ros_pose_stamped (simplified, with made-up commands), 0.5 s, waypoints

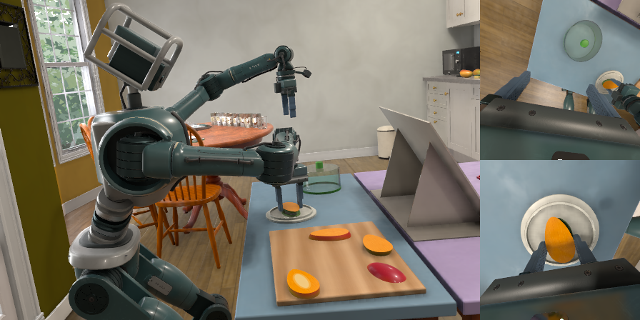R 438 38 790, -1 2 -100, -99 -12 1, 51. L 522 343 1040, 0 0 -100, 0 -100 0, 110. Base. Camera 207 -1222 1199, 7 98 -19, 99 -10 -11
right_pose: {position: {x: 0.4376, y: 0.0377, z: 0.7902}, orientation: {x: -0.748, y: 0.663, z: 0.010, w: 0.004}}
right_gripper: {position: 0.0513}
left_pose: {position: {x: 0.5220, y: 0.3431, z: 1.0397}, orientation: {x: 1.000, y: -0.001, z: 0.000, w: 0.002}}
left_gripper: {position: 0.1100}
base: {forward: 0.0000, left: 0.0000, turn_left: 0.000}

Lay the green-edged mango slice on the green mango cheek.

right_pose: {position: {x: 0.4377, y: 0.0381, z: 0.7858}, orientation: {x: -0.749, y: 0.662, z: 0.007, w: 0.003}}
right_gripper: {position: 0.0673}
left_pose: {position: {x: 0.5219, y: 0.3433, z: 1.0397}, orientation: {x: 1.000, y: -0.001, z: 0.000, w: 0.002}}
base: {forward: -0.0002, left: 0.0001, turn_left: 0.000}
